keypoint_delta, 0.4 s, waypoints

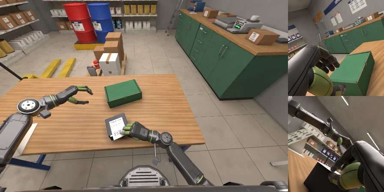R -110 539 214, -85 49 20, -48 -87 11, 0, tips 15 36 124, 17 54 126, 6 44 75, -10 40 66, -21 39 59. L -317 433 378, 53 77 35, -40 59 -70, 37, tips 15 -21 124, 21 -74 125, 4 -73 125, -13 -74 122, -27 -75 109. Base. Head -1 48. Camera 1418, 0 74 67, 100 0 0

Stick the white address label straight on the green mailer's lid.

R500500500500501500500501500t500509498i501492497m501500500r500500501l500500500 L500500500498502497502497503t501501500i500500500m500499501r500500500l500500500 B500500500
